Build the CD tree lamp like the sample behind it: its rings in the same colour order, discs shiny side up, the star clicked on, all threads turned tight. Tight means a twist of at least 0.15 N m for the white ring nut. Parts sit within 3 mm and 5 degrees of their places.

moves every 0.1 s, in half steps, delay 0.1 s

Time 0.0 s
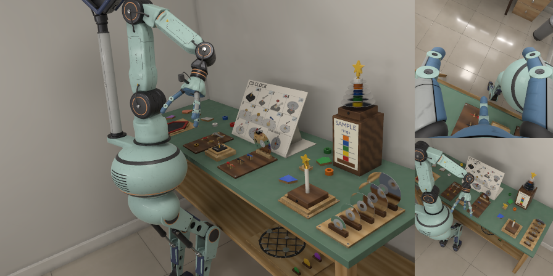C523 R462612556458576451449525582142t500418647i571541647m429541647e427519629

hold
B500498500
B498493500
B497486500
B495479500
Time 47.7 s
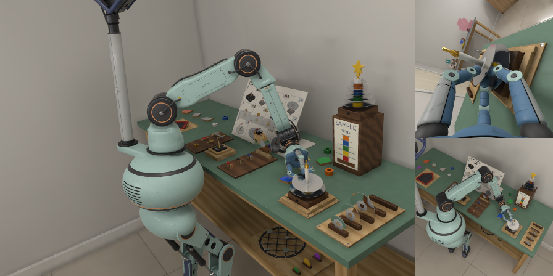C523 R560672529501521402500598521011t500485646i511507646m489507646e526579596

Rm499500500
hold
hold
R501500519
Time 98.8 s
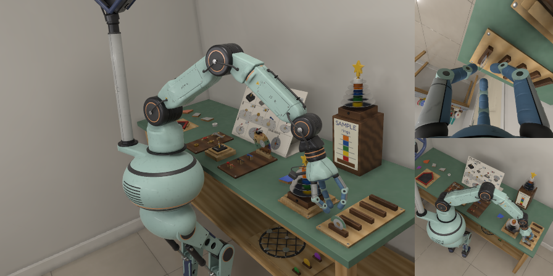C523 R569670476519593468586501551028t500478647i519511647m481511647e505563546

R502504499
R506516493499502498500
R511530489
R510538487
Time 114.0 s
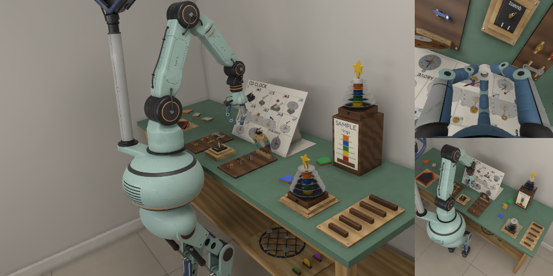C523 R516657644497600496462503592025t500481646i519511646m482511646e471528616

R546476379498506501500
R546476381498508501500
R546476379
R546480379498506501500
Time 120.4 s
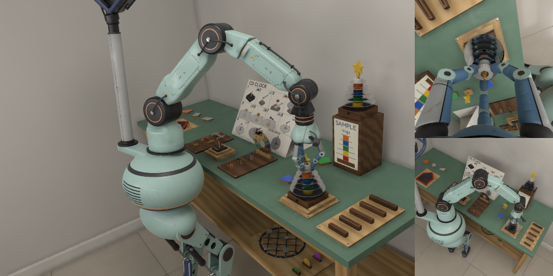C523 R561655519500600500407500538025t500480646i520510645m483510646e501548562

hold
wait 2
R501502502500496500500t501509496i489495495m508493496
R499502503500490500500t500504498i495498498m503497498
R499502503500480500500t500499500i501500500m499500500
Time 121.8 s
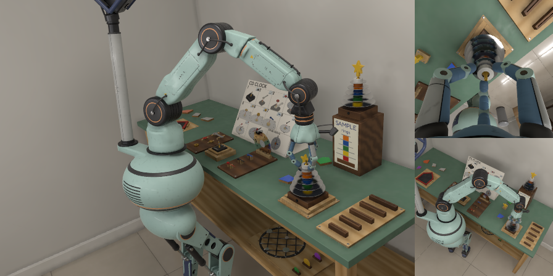C523 R561655519500600499442499418035t500475646i523513646m479513646e501547563

R500500500503388501500t500499500i500500501
R500500500501390502500
R500500500500390500500
R500500500500388500500
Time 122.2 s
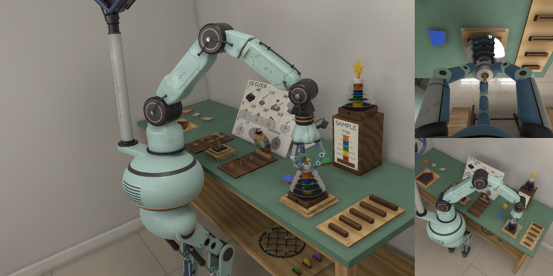C523 R561655519500600499512499401036t500474646i523513647m477513647e501547563

R499500498501388502500
R500500500501388502500
R500500500501390502500
R500500500501390502500
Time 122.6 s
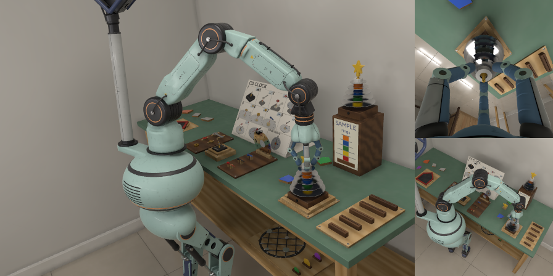C523 R561655519500600499587500451036t500474646i523513647m477513647e501547563

R500500500501390502500
R500500500501390502500
R500500500500390500500
R500500500500388500500
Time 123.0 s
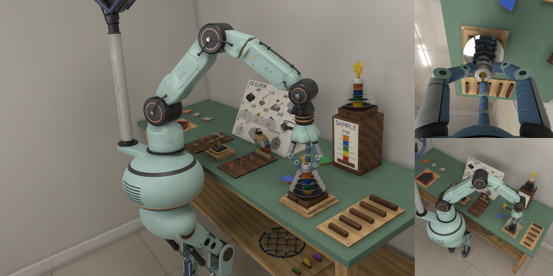C523 R561655519500600499595500532036t500474646i523513647m477513647e501547563

R500500500501388502500
R500500500501390502500
R500500500501390502500
R500500500501390502500
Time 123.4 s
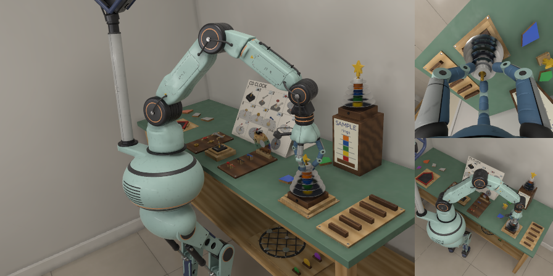C523 R561655519500600500549500587037t500474646i523513647m477513647e501547563

R500500500500390500500
R500500500500390500500
R500500500501392502500
R500500500501416502500
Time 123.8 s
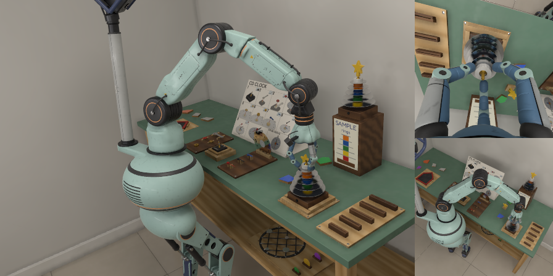C523 R561655519500600500459500591037t500474646i523513647m477513647e501547563

R500500500500444500500
R500500500500470500500
hold
hold
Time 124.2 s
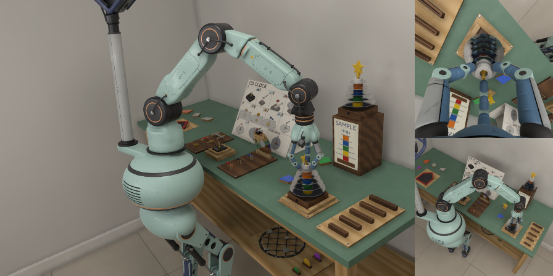C523 R561655519500600500437500577037t500474646i523513647m477513647e501547563

R499500498t500504500i495497500m504498500
R499500496500502500500
R499500496500508500500t500504500m504497500
R499500498500516500500t500505500i499500500m504497500
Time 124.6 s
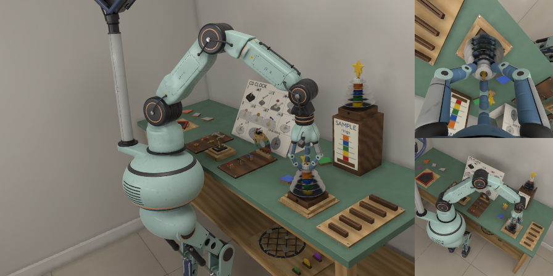C523 R561655519500600500438500578030t500477646i520511647m480512647e501548562

R502500499500532500500m504497500
R502500499499550498500t500502499i495497498m504498498
R500502500499576498500t500507496i487493494m510493494
R500502500500598500500t500510495i483490491m513491492
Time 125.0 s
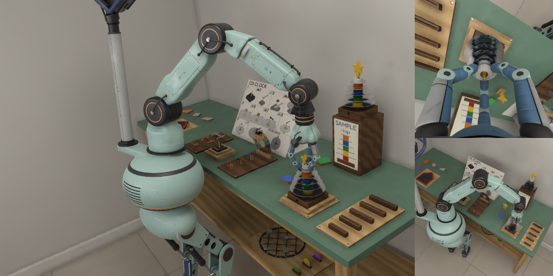C523 R561655519500600500464500593027t500479647i520511647m482512647e501548562

R500500500500608500500i484491492m513490492
R500500500499608498500t500512495i483491491m515490492
R500500500499608498500t500513494i481490490m516489491
R500500500500608500500t500514494
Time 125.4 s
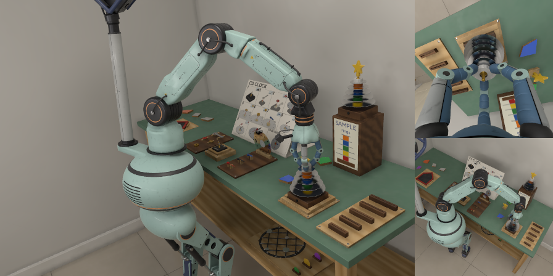C523 R561655519500600500551500586025t500479646i518510646m483511646e501548562

R500500500500608500500m517488490
R500498500499608498500
R500498500499610498500
R500500500499610498500
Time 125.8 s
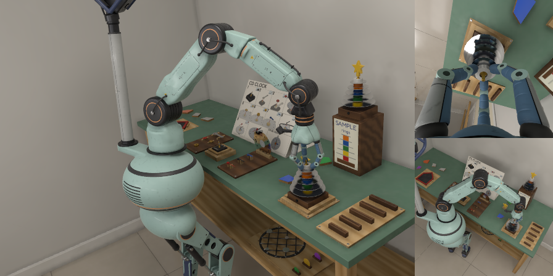C523 R561655519500600500595500532024t500479646i517510646m483510646e501548562

R500500500500608500500
R500498500500610500500
R500500500499610498500
R498500501499608498500
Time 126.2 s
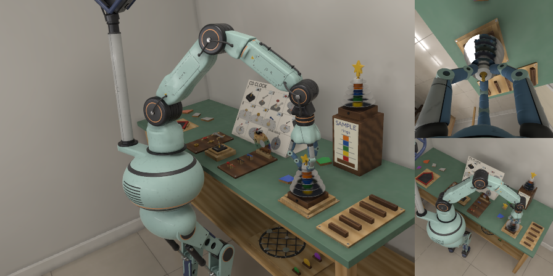C523 R561655518500600500582500443024t500479646i517510646m483510646e501548562

R498498501499608498500
R500500500499608498500
R500500500499610498500
R500500500500610500500
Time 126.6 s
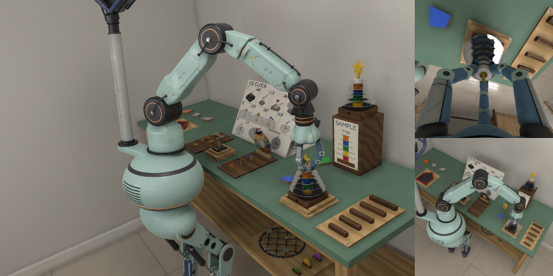C523 R561655518500600500515500401024t500479646i517510646m483510646e501548562

R501500502500608500500
R501500502499610498500
R501500502499608498500
R500500500500610500500
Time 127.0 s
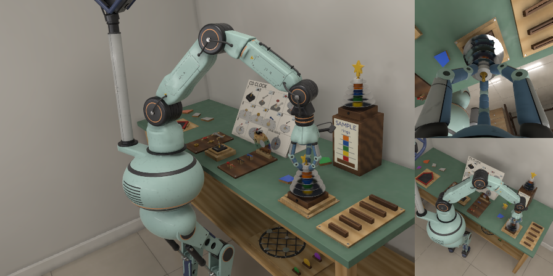C523 R561655518500600500438500421024t500480646i517511646m483511646e501548562

R500500500500610500500
R500500500498610501500
R501500502498608501500
R501500502499604498500
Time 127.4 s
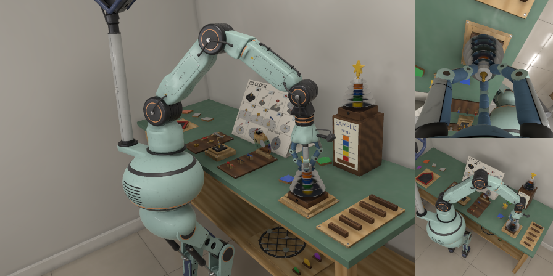C523 R561655519499600500400499491024t500480646i517511646m483511646e501548562

R500500500499586498500
R500500500500560500500t500514493i482489490m516487490
R500500500500532500500
R502500499500510500500
